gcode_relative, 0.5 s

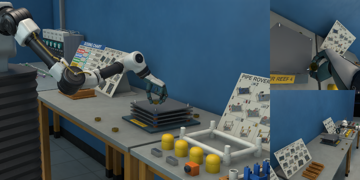R 487 -549 143, 0 0 -100, 76 -65 0, 25, tips 15 25 124, 24 65 125, 6 65 125, -10 42 56, -22 42 51. Base. Camera -978 -1677 615, 74 63 -22, 65 -76 0

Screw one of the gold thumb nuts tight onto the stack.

G91 G1 X-0.3 Y1.7 Z-20.7 A0.0 B0.0 C0.0 S10.1
